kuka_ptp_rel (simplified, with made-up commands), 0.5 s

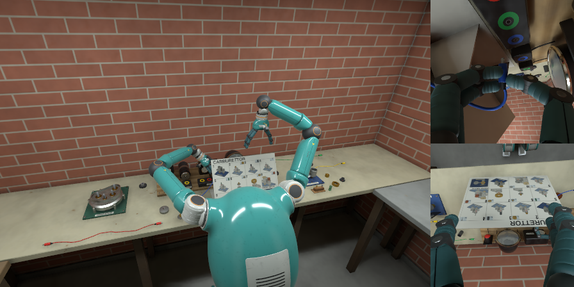R joints 162 72 -83 97 140 -115 -20, 331 -169 413, 0 0 -100, 0 100 0, 126, tips 0 -75 146, 12 74 147, -12 74 147. L joints 111 57 -83 84 -38 60 11, 528 5 131, -18 -71 -68, 91 -38 16, 5, tips 0 13 130, 12 -7 130, -12 -10 132. Torso joints 417. Base. Camera -651 335 971, 86 -22 -46, -25 -97 1

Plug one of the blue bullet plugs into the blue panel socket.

L: PTP_REL {A1 -3.65, A2 -7.93, A3 2.23, A4 -9.35, A5 4.89, A6 -0.19, A7 0.00}
L: GRIP(1.7)
